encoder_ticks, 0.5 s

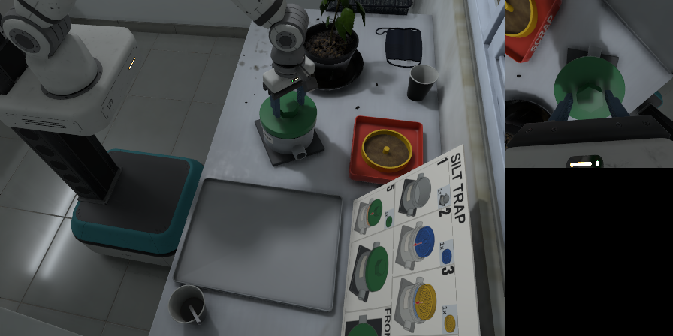R joints 0 43 93 0 45 -134, 642 1 124, -1 0 -100, -72 -69 1, 61. Torso joints 487. Base. Camera 746 -618 819, -19 51 -84, 97 21 -9
2047,2533,3107,2048,2559,525,61,487,0,0,2048

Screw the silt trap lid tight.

2047,2532,3110,2052,2554,523,35,487,0,0,2048
